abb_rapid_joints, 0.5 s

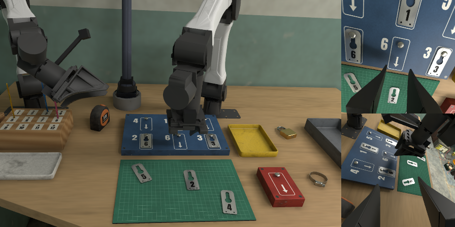R joints 27 -25 142 18 49 106, 252 -42 175, 19 83 -53, 81 18 56, 75. L joints 26 8 110 64 89 26, 280 167 63, -3 0 -100, 0 100 0, 43. Camera 929 66 478, -87 9 -48, 7 100 5
T_ROB_R: MoveAbsJ [26.8,-25.1,141.6,17.9,49.0,105.6], vmax, fine, tool0;
T_ROB_R: g_MoveTo 75.0;
T_ROB_L: MoveAbsJ [26.2,8.0,109.6,63.9,89.1,26.4], vmax, fine, tool0;
T_ROB_L: g_MoveTo 42.9;

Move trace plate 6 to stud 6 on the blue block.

T_ROB_L: MoveAbsJ [39.6,16.9,99.5,63.6,90.3,40.0], vmax, fine, tool0;
